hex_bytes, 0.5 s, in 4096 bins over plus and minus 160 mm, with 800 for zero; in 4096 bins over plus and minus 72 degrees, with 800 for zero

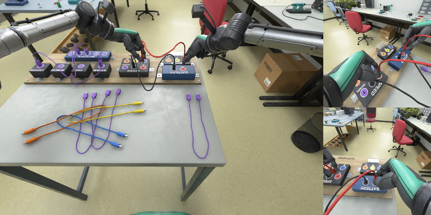R 91 307 498, -52 84 15, 26 -1 97, 0, tips 14 36 125, 16 58 126, 6 45 63, -10 43 56, -22 42 51. L -80 314 521, 48 84 -28, -51 1 -86, 0, tips 13 -37 125, 15 -59 127, 7 -45 64, -10 -43 57, -22 -42 51. Base. Head 0 40. Camera 401, 0 77 64, 100 0 0

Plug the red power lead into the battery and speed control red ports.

7EB800822800800800FFF7F27F88008008008008008008008008008007FA80080E7E680382D800800800FFF8008008008078137F4800800800800800800800800800800800800800800
